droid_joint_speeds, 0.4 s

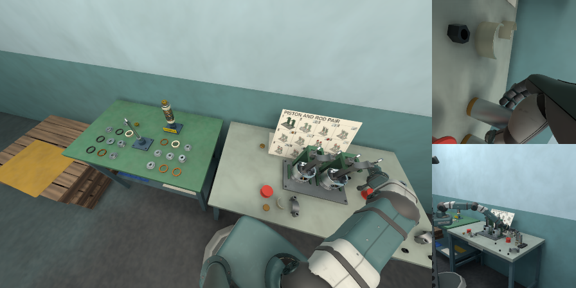R joints 19 82 49 -13 -67, 835 -292 60, 39 -72 -58, 88 48 0, 50, tips 15 14 124, 21 79 126, 4 79 125. Torso joints 701. Base. Head 40 55. Camera -5 219 842, 44 37 -82, 64 -77 0

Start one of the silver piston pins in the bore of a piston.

[0.00, 0.04, -0.05, 0.01, 0.00, 0.50, 0.000, 0.007, 0.000, 0.000, -0.007, 0.000, 0.000, -0.006, 0.000, 0.000, 0.000, 0.000, 0.000, 0.00, 0.00]
